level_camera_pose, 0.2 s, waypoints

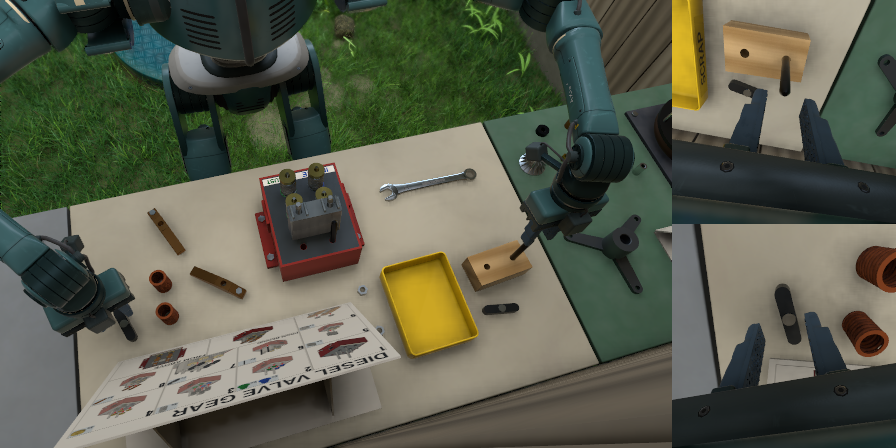R -336 829 209, -1 100 1, 83 0 56, 38. L 384 729 335, 2 100 -9, 96 0 28, 32. Base. Camera 881, 5 90 43, 100 -5 0
R416707302499600501583500556038 L596682334502600491596500528032 B500500500

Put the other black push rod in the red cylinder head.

R416707302500600501583499556039 L596692334502600492596500527032
